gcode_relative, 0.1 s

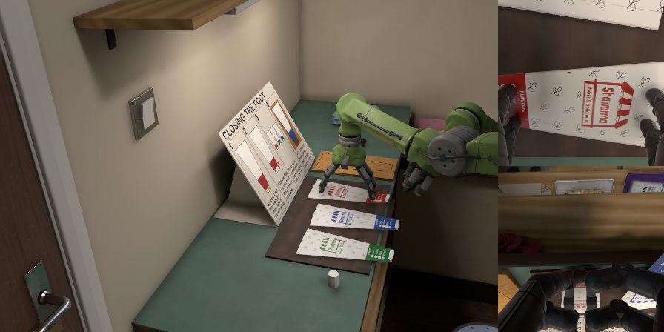R 398 -67 826, 50 0 -87, 0 100 0, 0, tips 0 0 147, 18 11 108, -18 11 108, -18 -11 108. L 563 -71 800, 1 0 -100, 100 -1 1, 126, tips 18 74 147, 18 -73 147, -18 -73 147, -18 74 147. Base. Camera 345 1224 1572, 33 -82 -46, -94 -34 -6

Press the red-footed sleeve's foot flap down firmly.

T1 G91 G1 X-0.4 Y0.2 Z0.7
T2 G91 G1 X-6.9 Y0.1 Z0.3
